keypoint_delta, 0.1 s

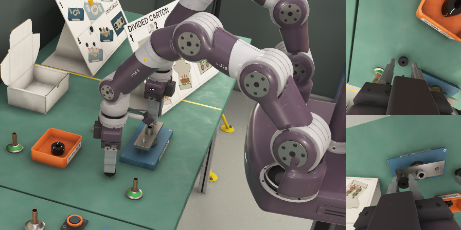R 53 864 1392, 1 100 0, -29 1 -96, 29. L -54 905 1207, 0 100 0, -2 0 100, 46. Base. Camera 948, 6 52 85, 99 -12 0

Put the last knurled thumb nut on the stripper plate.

R501501500491500473508500527 L500500500
